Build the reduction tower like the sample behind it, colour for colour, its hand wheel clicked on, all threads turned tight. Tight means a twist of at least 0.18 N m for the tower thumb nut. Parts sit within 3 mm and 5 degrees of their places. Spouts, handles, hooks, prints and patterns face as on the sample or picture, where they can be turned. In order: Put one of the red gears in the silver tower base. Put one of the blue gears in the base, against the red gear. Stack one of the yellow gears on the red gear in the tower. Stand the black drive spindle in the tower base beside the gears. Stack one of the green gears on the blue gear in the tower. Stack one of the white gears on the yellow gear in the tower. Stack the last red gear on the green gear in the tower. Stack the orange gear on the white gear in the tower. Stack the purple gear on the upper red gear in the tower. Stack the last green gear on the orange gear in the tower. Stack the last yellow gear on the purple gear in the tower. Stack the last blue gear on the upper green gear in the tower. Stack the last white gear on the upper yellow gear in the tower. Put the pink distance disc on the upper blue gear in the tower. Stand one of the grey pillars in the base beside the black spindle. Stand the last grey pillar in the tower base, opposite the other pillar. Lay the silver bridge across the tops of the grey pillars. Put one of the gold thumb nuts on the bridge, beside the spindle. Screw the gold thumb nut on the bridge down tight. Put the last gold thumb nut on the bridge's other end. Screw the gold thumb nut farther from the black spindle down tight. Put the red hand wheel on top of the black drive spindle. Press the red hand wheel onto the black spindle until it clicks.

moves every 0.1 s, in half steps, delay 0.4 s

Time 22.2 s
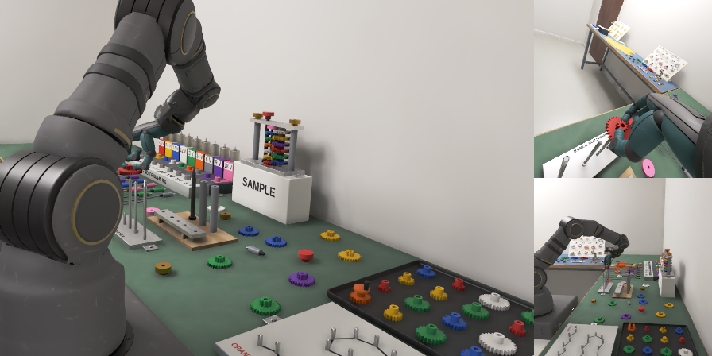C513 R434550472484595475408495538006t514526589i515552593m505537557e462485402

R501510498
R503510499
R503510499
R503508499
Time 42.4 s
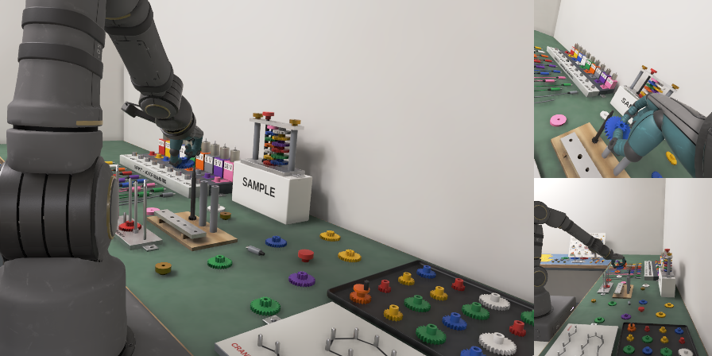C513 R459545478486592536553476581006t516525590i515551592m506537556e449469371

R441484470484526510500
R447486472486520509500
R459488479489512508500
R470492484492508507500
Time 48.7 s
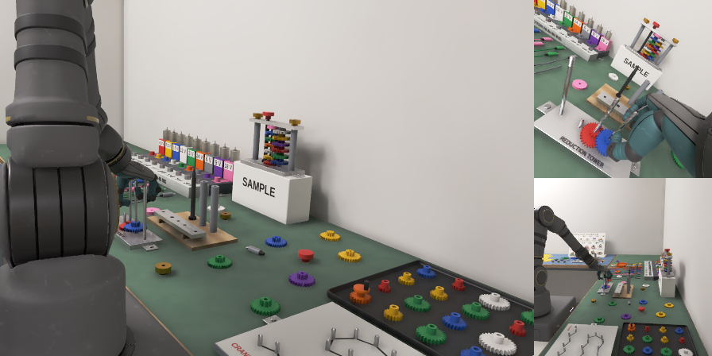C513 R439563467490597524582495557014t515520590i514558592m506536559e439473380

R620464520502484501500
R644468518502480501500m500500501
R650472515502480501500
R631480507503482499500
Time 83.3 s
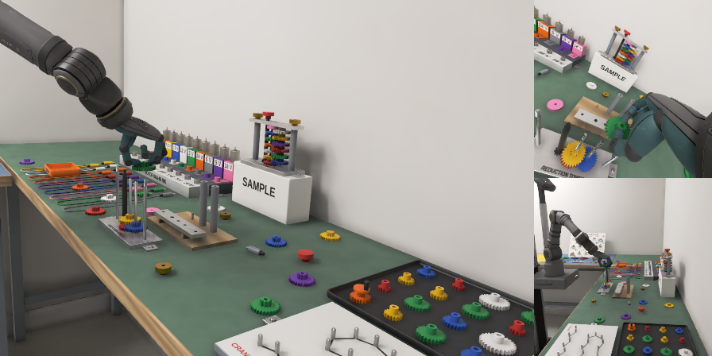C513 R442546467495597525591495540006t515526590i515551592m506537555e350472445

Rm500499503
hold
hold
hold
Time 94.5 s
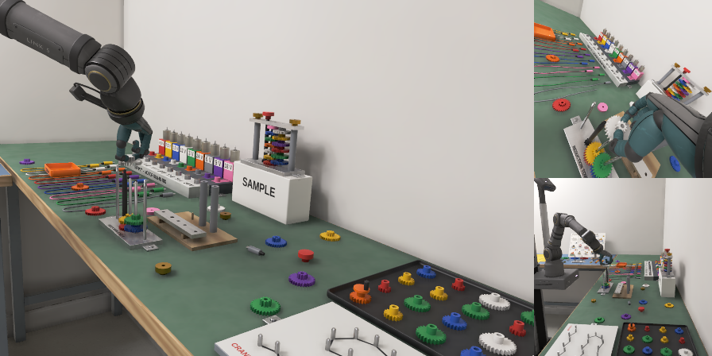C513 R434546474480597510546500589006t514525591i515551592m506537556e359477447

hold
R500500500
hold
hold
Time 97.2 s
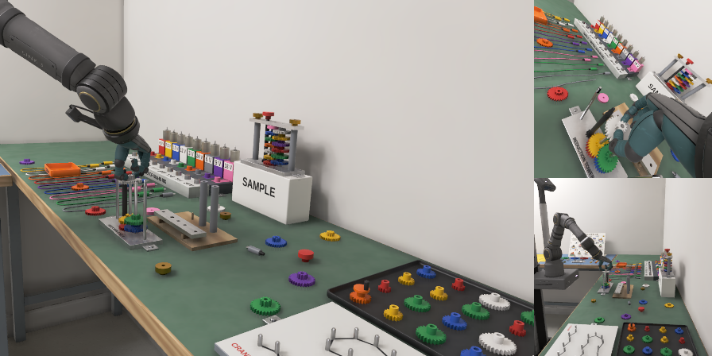C513 R434555473486599509551500586006t514525591i515551592m506537556e359477447

R500544500
R500532500
R500518500
R500508500498500499500
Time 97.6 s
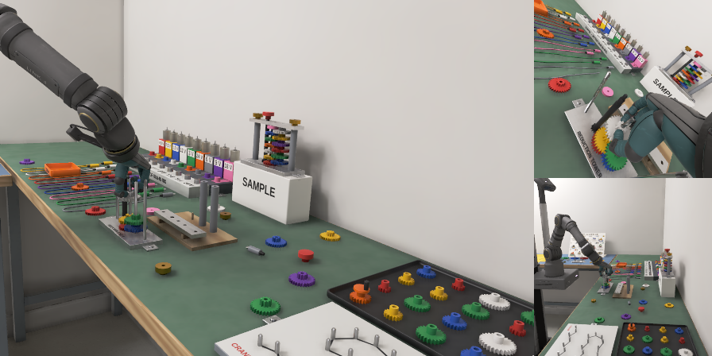C513 R434564473485599509551500586006t514525591i515551592m506537556e363479447

hold
Rt500502499i501497498
hold
hold
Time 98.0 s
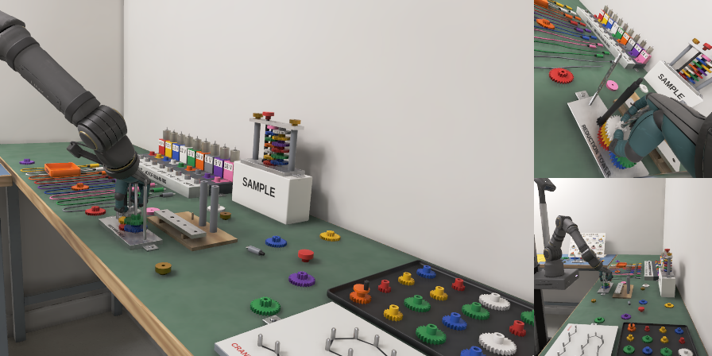C513 R434571473485599509551500586006t514525591i515551592m506537556e366481447

R500500500t500501500i500499500
Rt500499500i499501500
R500498500t500498500i499502500
R500494500t500498500i500502500
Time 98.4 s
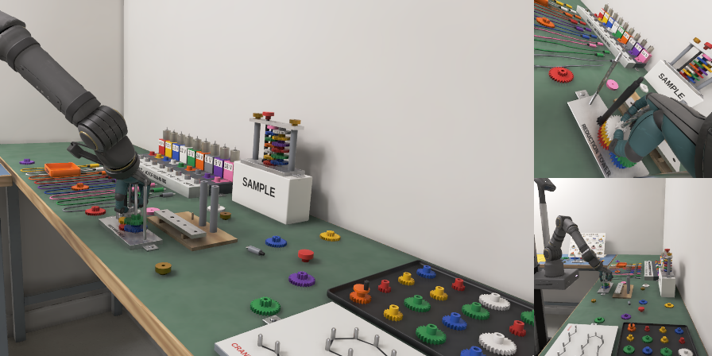C513 R434571473485599508551500586006t514525590i515551592m506537556e366481447

R499482502t500497500i500503500
R500466500t499496500i499506500m500500502
R500436500t500498500i499505500m500500504
R500408500m500500504
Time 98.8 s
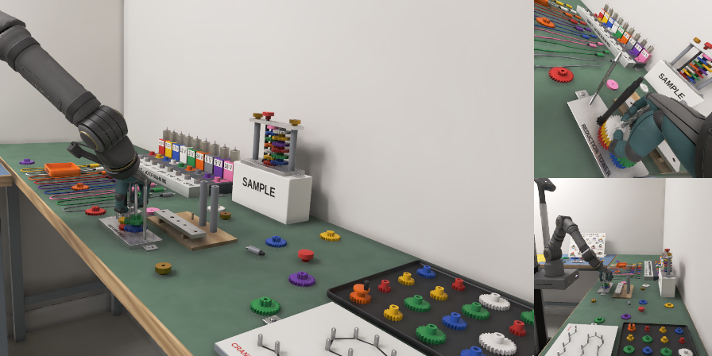C513 R434571473485599508551500586008t514524590i515552592m506537556e366481447

R499384502m500500503
R496378503m500500502
R490398511502500501500
R480430521
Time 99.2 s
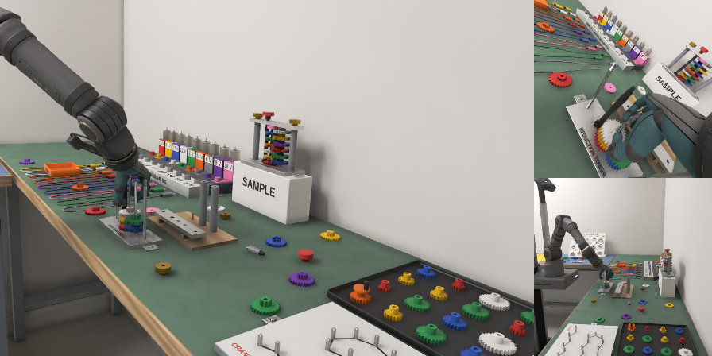C513 R434566473486599508551500586014t514520590i514557592m506537558e363479447

R464470538503502504500m500500501
R446500555503502504500
R427532575505502503500
R415554584507502504500
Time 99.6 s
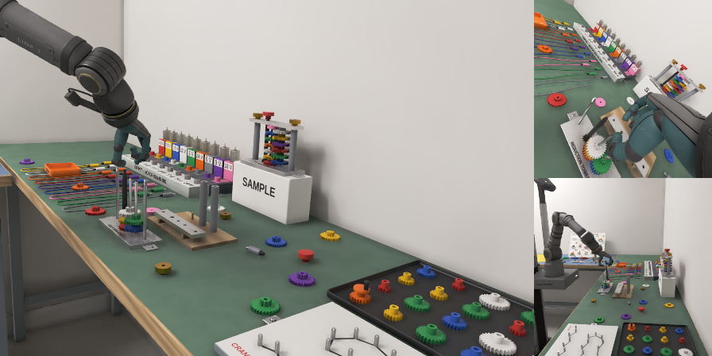C513 R433545474486599508551500586015t514520590i514558592m506537562e355474446

R415576584507502504500
R423590577507502504500
R439598561507502504500
R457600543504502505500
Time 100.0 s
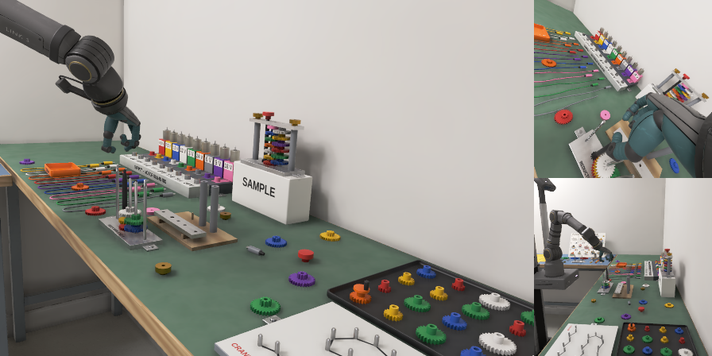C513 R425543483485598511552499586015t514520590i514558592m506537562e348471446

R476588524503502504500
R487572511504502502500
R496548503
R500530500
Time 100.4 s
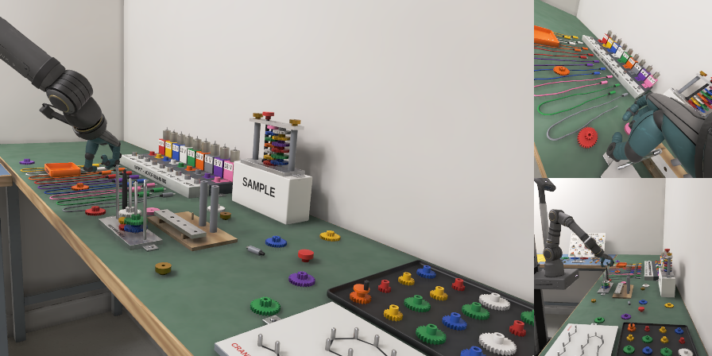C513 R410558497483597515553496585015t514520590i514558592m506537562e345471448

R500514500502500501500
R500506500
hold
hold
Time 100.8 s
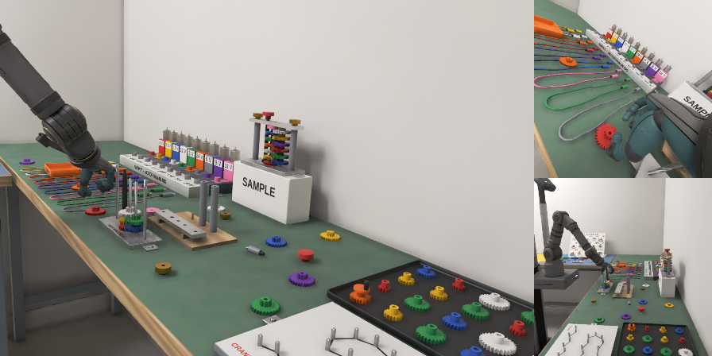C513 R407572500481597517554495584015t514520590i514558592m506537562e352473451

hold
hold
hold
R500508504500496500500
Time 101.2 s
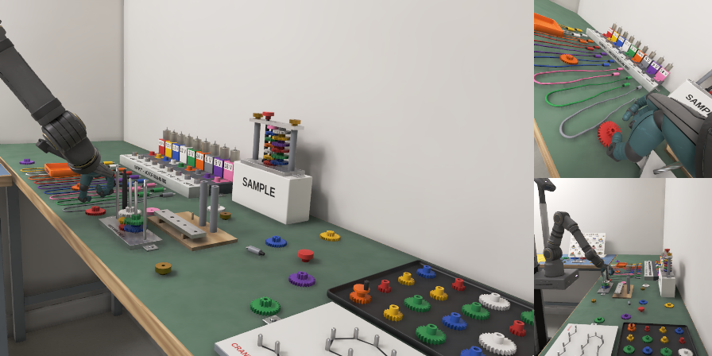C513 R407574500481597518554495584015t514520590i514558592m506537562e353474451

R500518509500494500500
R499528511500492500500
R500532509500494500500t500503500i500497500
R499530506t501505500i501495500
R501526503500498500500i501494500
R500516500t500503500i501494500
Ri501494500
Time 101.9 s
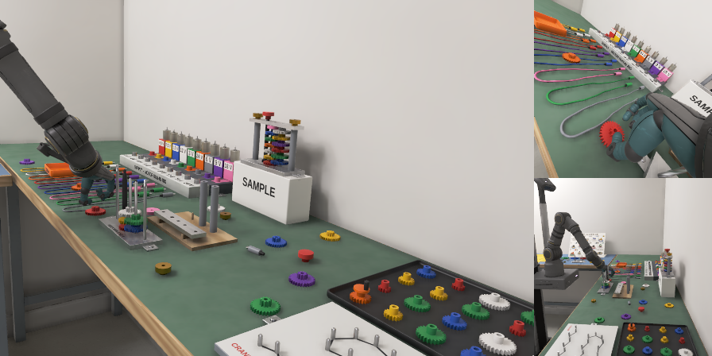C513 R406577502480596518551495586015t514520590i514558592m506537562e356475452

Ri500499499
Rt499498500i500498499
Rt499500500i500496498m500500498
Rt500501500i501495498m500500497
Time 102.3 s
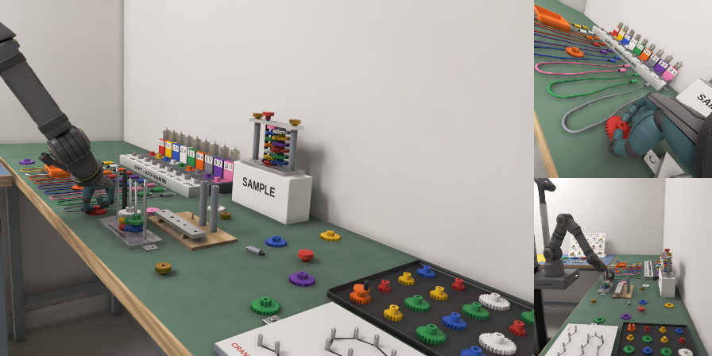C513 R406581502480596517550495587007t515525590i515553592m506537562e359477453

hold
Rt500503500i501495498m500500497
hold
R500500500m500500497
R500492500
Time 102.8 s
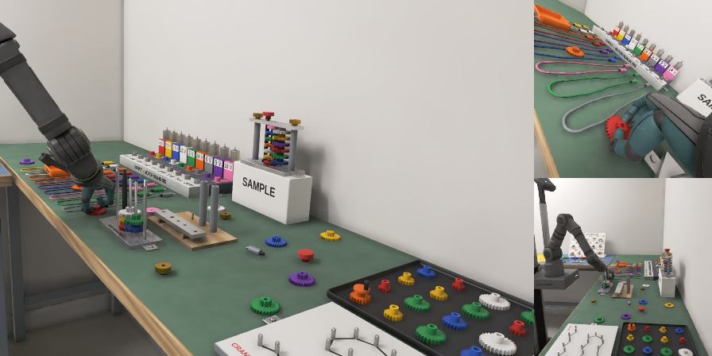C513 R406581502480597517550495587006t515526589i515551592m506537560e359477453

R500480500
R500454500t500503499m500500497
R500430500t500502499i500497499
R504404497t500501499i500498499m500501499
R505388494m500500501
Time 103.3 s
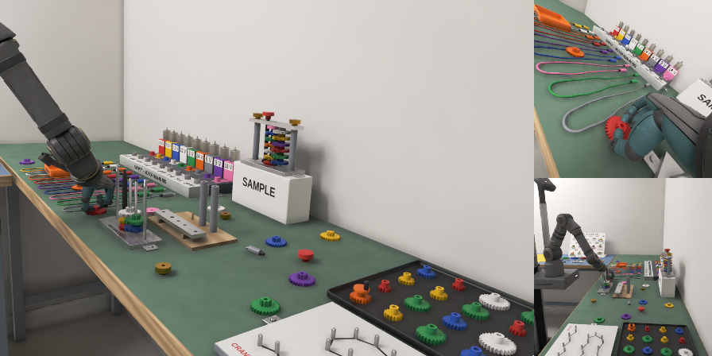C513 R406581502480597517550495587006t515525590i515550592m506537557e359477453

R511388488500506500500m500500502
R518402478500512500500m500500502
R532422465500516500500
R546436452500518500500
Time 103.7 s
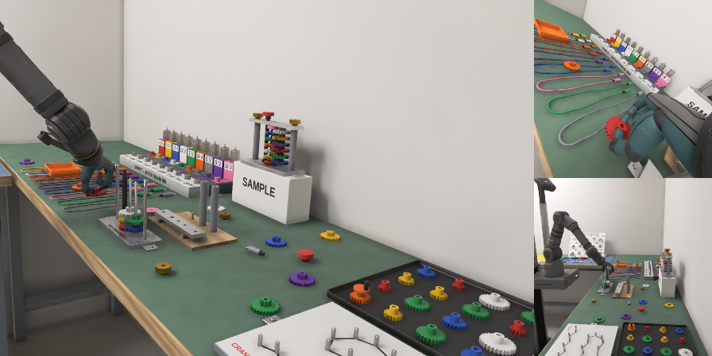C513 R406567502480597517550495587006t515525590i515551592m506537554e351473451

R562440433500522500500
R578438416500528500500
R589446404500530500500
R591462403500530500500
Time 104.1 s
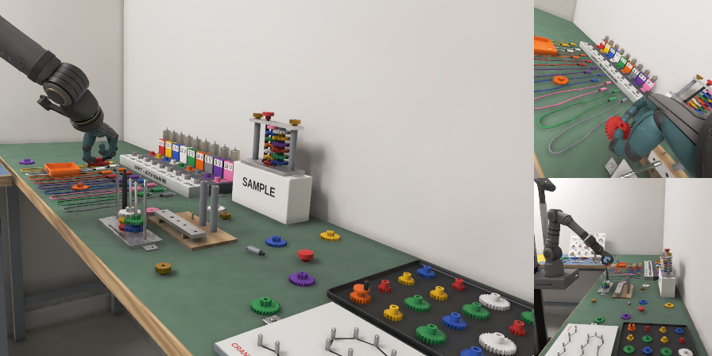C513 R410550498482597519556495583006t515525590i515551592m506537556e341470447

R582480412500526500500
R570496426500520500500
R552516444498518499500
R538534461498516499500
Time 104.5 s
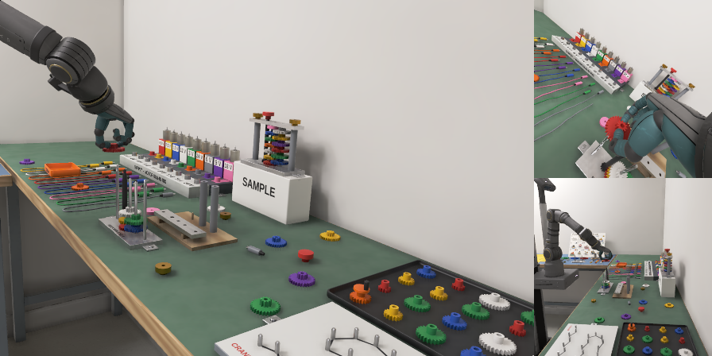C513 R424540483485597521569494572006t515525590i515551592m506537556e342470445

R524548476500516500500
R514554487500516500500
R505546494500512500500
R501532498498508499500
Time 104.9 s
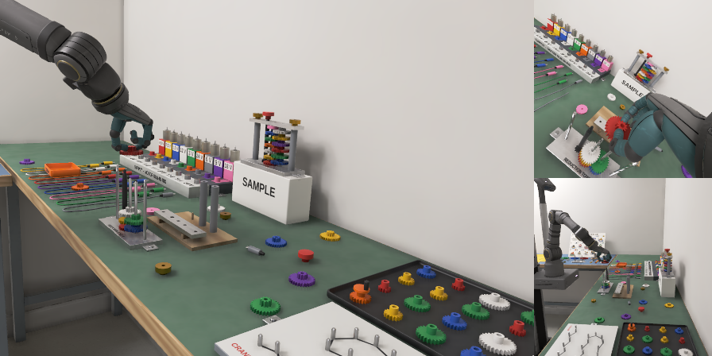C513 R436540470488597523578495563006t515525590i515551592m506537556e349472444

R500518500
R500508500500502500500
hold
hold
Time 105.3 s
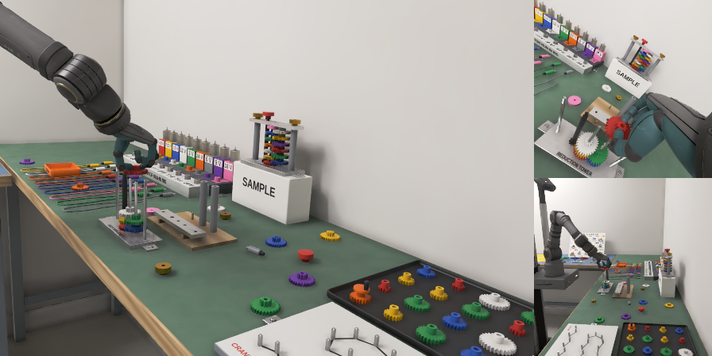C513 R439549468490597524583495556006t515525590i515551592m506537556e352473445

R502500501
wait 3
R500500500
R500502500500502500500
R501506498
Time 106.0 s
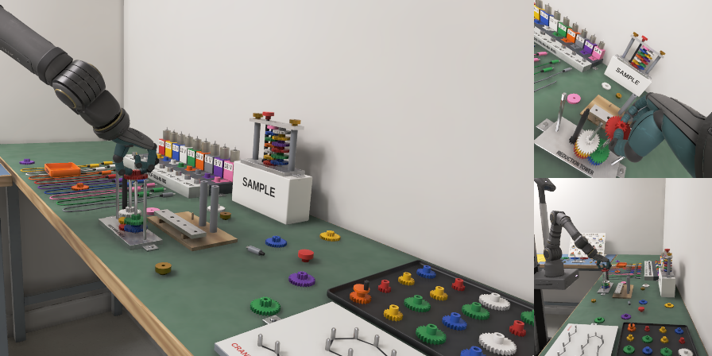C513 R439551468490597524584495555006t515525590i515551592m506537556e353473445

R503508499
R503508499500502500500
R502508501
R500510500
R500512500
R500512500
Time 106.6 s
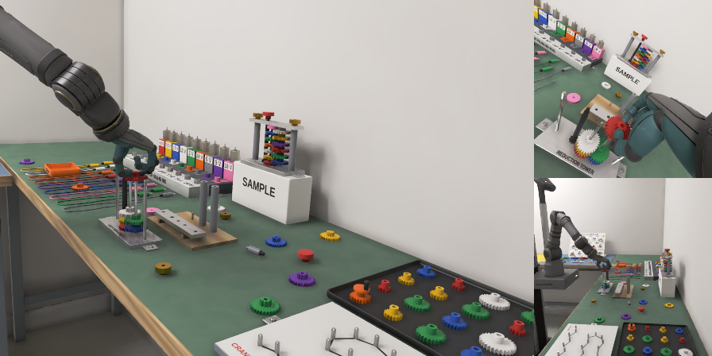C513 R439551467491597524584495554006t515525590i515551592m506537556e353473445

R502510501
hold
hold
hold
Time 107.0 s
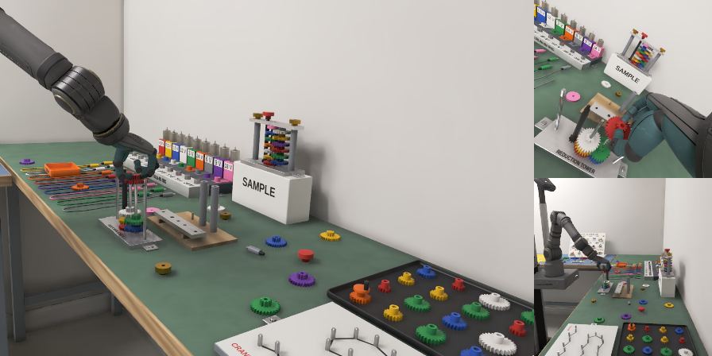C513 R439553467491597524585495553006t515525590i515551592m506537556e353474445

R502508501
R502520501
R502542501
R502558501
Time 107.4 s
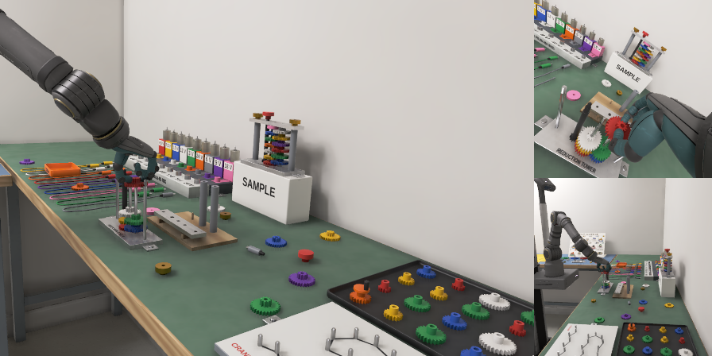C513 R439554467491597524584495553006t515525590i515551592m506537556e354474445

R502560501
R500552500
R500540500
R500530500
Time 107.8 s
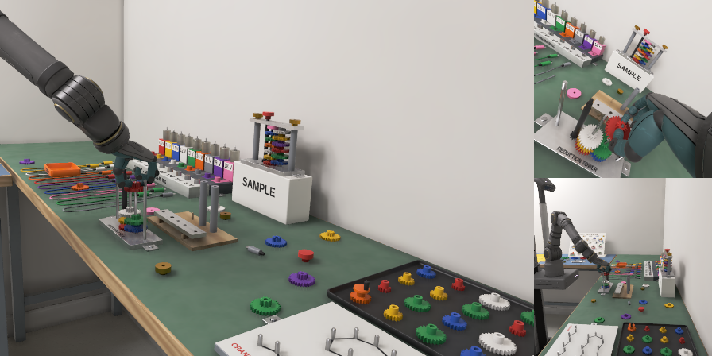C513 R439558467491597524585495553006t515525590i515551592m506537556e356475445

hold
R502506501
hold
hold
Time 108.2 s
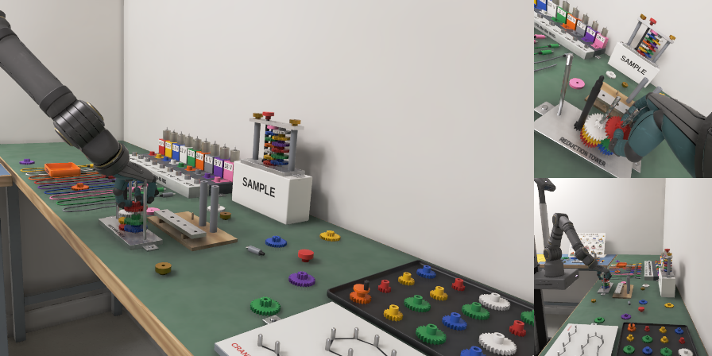C513 R439567467491597524585495553006t515525590i515551592m506537556e360477445

Ri500498500
R501498503i500499500
R501496503t500499500i500501500
R502492501t500498500
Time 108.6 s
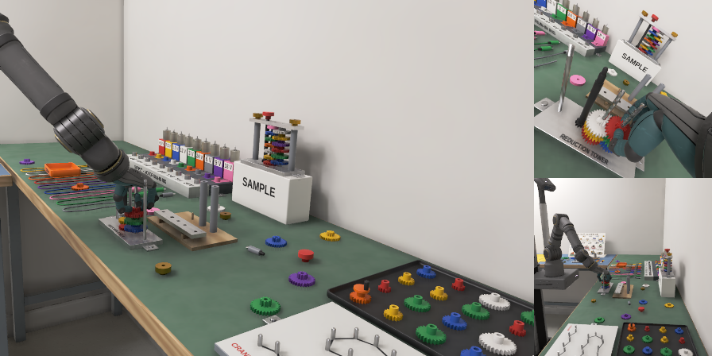C513 R439569467491597524585495553006t515525590i515551592m506537556e361478445

R500480500t500498500i500502499
R500462500t500497500i500503500
R500428500t499496500i499504500
R499398502t499498500i499504500m500500502
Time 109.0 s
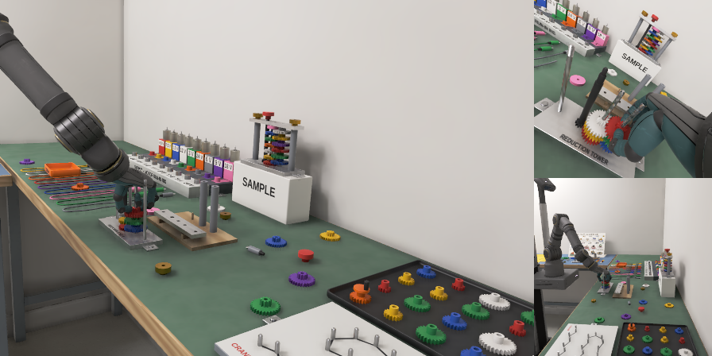C513 R439569467491597524585495553007t515525590i515551592m506537556e361478445

R493382510500498500500t499499500i499504499m500499504
R483386523500496500500i500503500m500500504
R470422545500488500500m500500503
R452462570500480500500m500500502
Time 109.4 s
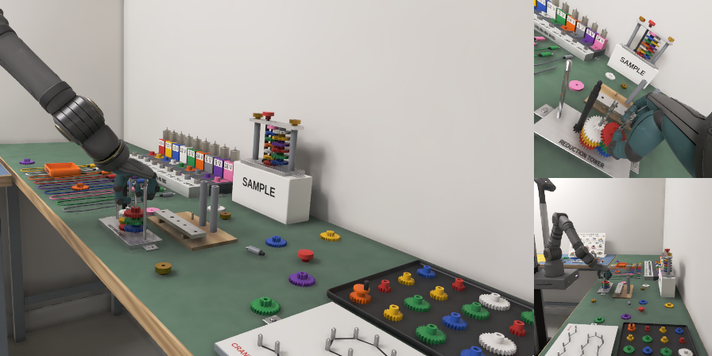C513 R439563467491597524585495553012t515521590i515555592m506537557e358476445

R435500599501470503500
R421518617501464503500
R414530626502460501500
R412538630500460500500
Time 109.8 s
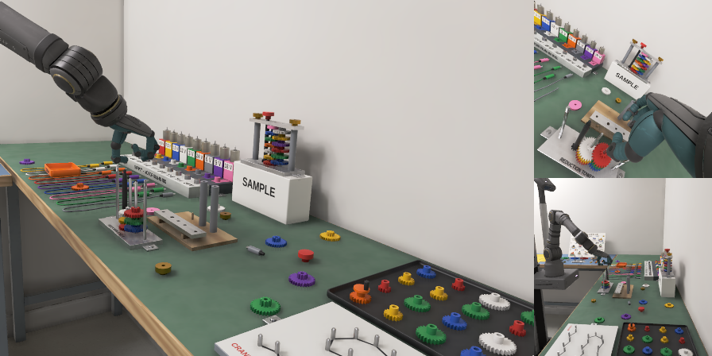C513 R436543471491597524583494555015t514520590i514559592m506537561e348471445

R412542630500460500500
R413548628500460500500
R414552626502458501500
R414556625501458503500
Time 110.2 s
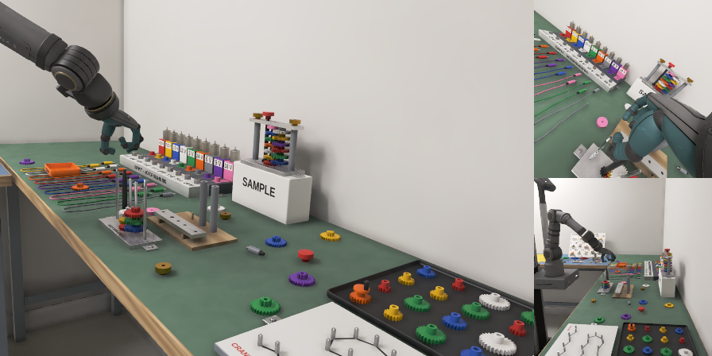C513 R423545490485597521570495571015t514520590i514559592m506536562e343470446

R415560623501456503500
R416564621502456501500
R420566618502458501500e542538567
R425564610502460501500
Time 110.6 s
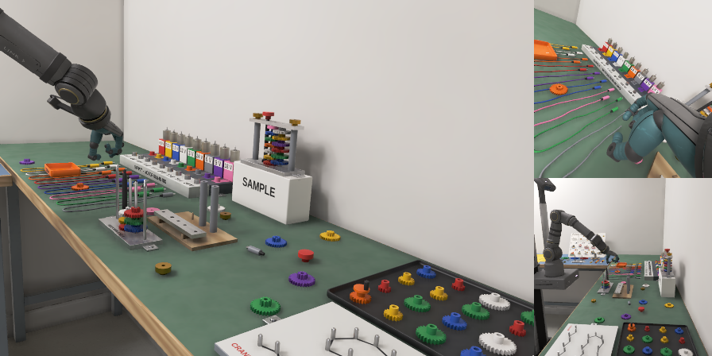C513 R406553514481597517550495587015t514520590i514559592m506536562e345471451

R437554591500466500500
R453542568500474500500
R471526543502484501500
R485516524502492501500
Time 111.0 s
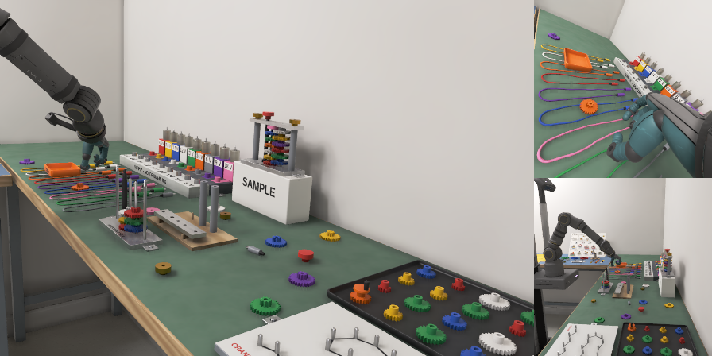C513 R391565536476596511524495597015t514520590i514559592m506536562e353476461

R494508511
R497502505501498498500
hold
hold
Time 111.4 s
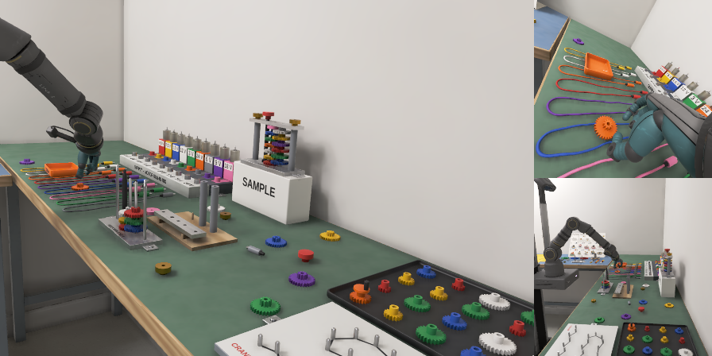C513 R381573549474596506507495600015t514520590i514559592m506536562e357483470

hold
hold
hold
R500502500499506502500
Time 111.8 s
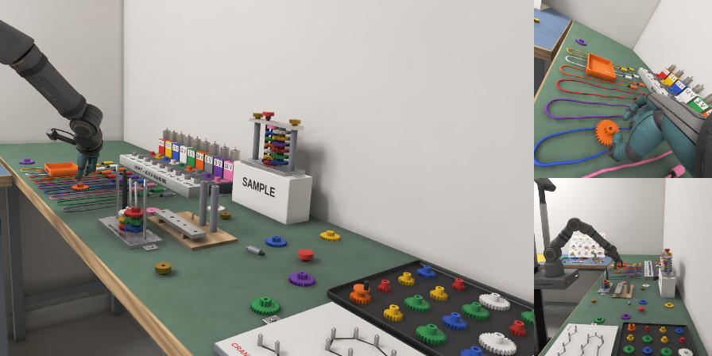C513 R380574551474596506505495600015t514520590i514559592m506536562e358484471

R497506501499514502500
R492512503501528503500
R488516505502538501500
R489522503500536500500
R490526502500526500500t500502501i500497500
R496526500t501504501i501495500
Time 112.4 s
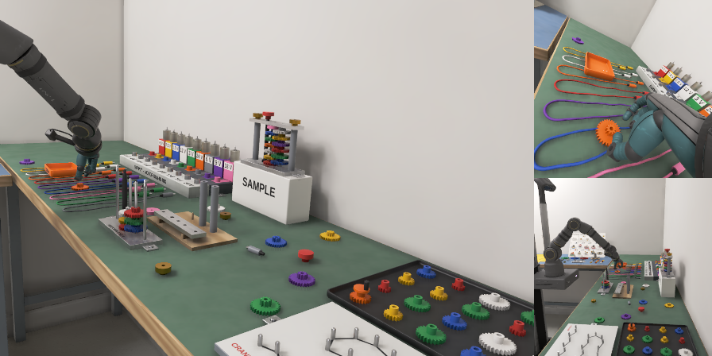C513 R380575551474596507510495599015t514520590i514559592m506536562e358484471

R498522499i501495500
R503514499t501503500i501495500
R501506498500500500500t500502500i500495500
R500504500i500495500
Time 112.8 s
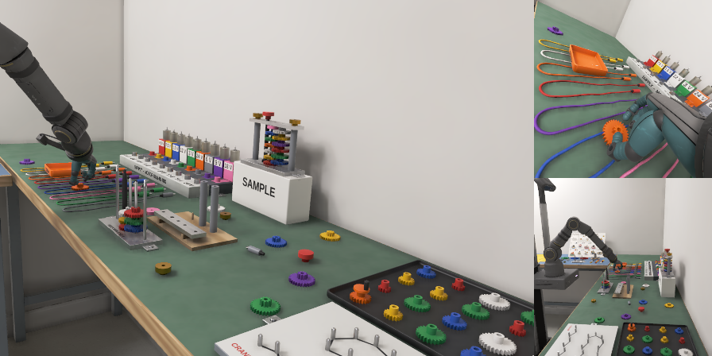C513 R378579552475596513529495595013t514521590i514557592m506536562e357483470

Rt499502500i499500499
Rt499499500i500498499
Rt500501499i501496497m500500498
Rt500502499i501494497m500500497
Ri501495498
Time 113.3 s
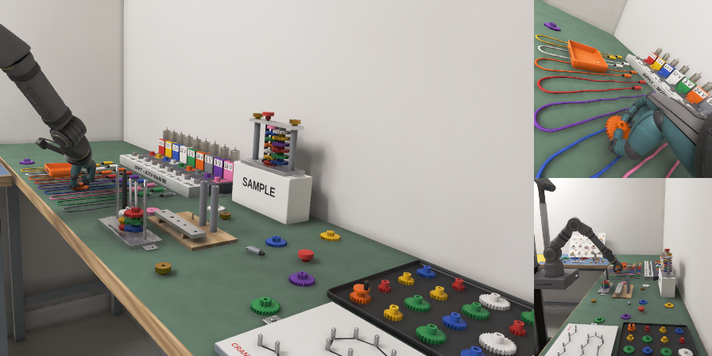C513 R378581552476596513531495595006t515525590i515551592m506536562e358484471

Rm500500497
R500500500
R500492500m500500497
R500480500
R502456501m500500497
R501434498t499501500i500497499
R505406491t499500500m500501500
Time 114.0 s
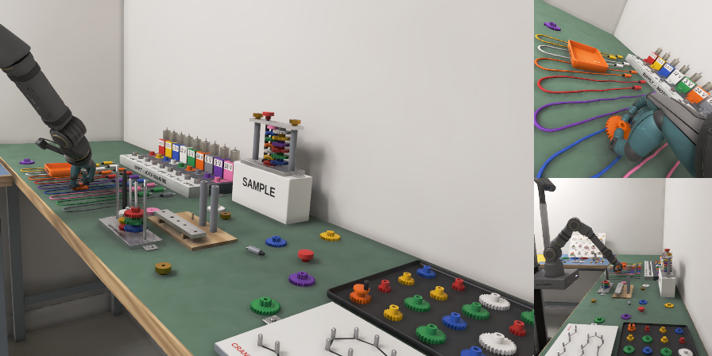C513 R378581552476596513531495595006t515526589i515551591m506537557e358484471

R508388480
R513378466500504500500m500500502
R516382456
R515398454500506500500t500502499
